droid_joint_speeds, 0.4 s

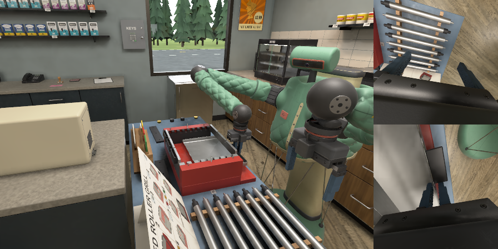R joints 107 20 -101 123 -81 77 11, 536 98 66, 2 0 -100, -100 1 -2, 14. L joints 143 77 -123 105 105 -106 27, 632 585 284, 0 0 -100, 0 100 0, 110. Torso joints 491. Base. Camera 1038 898 613, -26 -88 -40, -96 28 0

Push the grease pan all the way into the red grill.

[0.03, 0.01, 0.04, 0.00, 0.05, 0.03, -0.02, 0.88, 0.00, 0.00, 0.00, 0.00, 0.00, 0.00, 0.00, 0.00, 0.000, 0.000, 0.000, 0.000]
